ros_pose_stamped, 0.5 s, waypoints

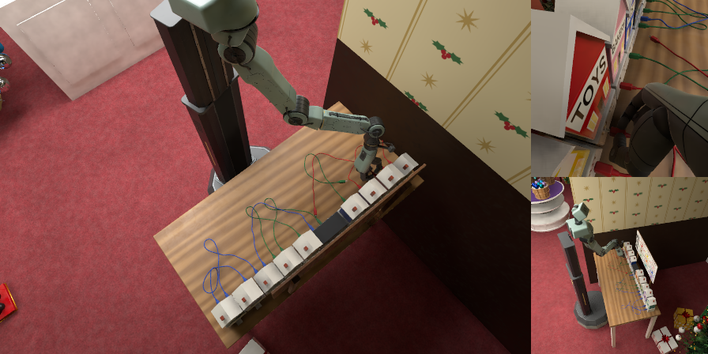R 633 203 29, 54 20 -82, -29 -87 -41, 0, tips 22 42 128, 25 69 131, 8 54 75, -13 51 68. Base. Camera 636 -549 1485, -26 28 -92, 80 60 -4
pose: {position: {x: 0.6335, y: 0.2029, z: 0.0285}, orientation: {x: -0.931, y: 0.202, z: -0.256, w: 0.163}}
gripper: {position: 0.0002}
thumb: {thumb_x: 0.0215, thumb_y: 0.0424, thumb_z: 0.1282}
index: {index_x: 0.0246, index_y: 0.0693, index_z: 0.1306}
middle: {middle_x: 0.0079, middle_y: 0.0542, middle_z: 0.0754}
ring: {ring_x: -0.0134, ring_y: 0.0514, ring_z: 0.0675}
base: {forward: 0.0000, left: 0.0000, turn_left: 0.000}

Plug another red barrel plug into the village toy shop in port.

pose: {position: {x: 0.6379, y: 0.2007, z: 0.0280}, orientation: {x: -0.930, y: 0.206, z: -0.258, w: 0.162}}
gripper: {position: 0.0000}
thumb: {thumb_x: 0.0252, thumb_y: 0.0588, thumb_z: 0.1195}
index: {index_x: 0.0280, index_y: 0.0533, index_z: 0.1208}
middle: {middle_x: 0.0079, middle_y: 0.0534, middle_z: 0.0759}
ring: {ring_x: -0.0134, ring_y: 0.0506, ring_z: 0.0681}
